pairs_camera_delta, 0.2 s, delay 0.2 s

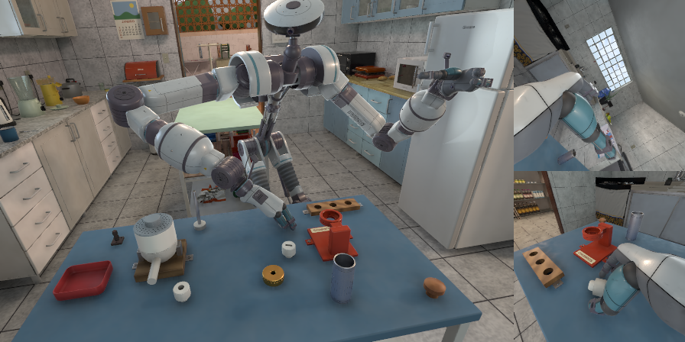R 91 167 936, 45 63 64, 59 33 -74, 38, tips 22 18 153, 22 98 155, 9 54 93. L 537 -268 777, -87 10 -49, -50 -28 82, 119, tips 21 13 152, 30 -130 154, 6 -130 154. Camera 1388, -5 -90 -44

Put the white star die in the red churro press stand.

R: position x=-1 y=+1 z=-1 rotation rx=+1.0 ry=+0.8 rz=-1.1 grip=-2 thumb thumb_x=+0 thumb_y=+2 thumb_z=+0 index index_x=+0 index_y=-3 index_z=+0 middle middle_x=+0 middle_y=+0 middle_z=+0 | L: position x=+0 y=+0 z=+0
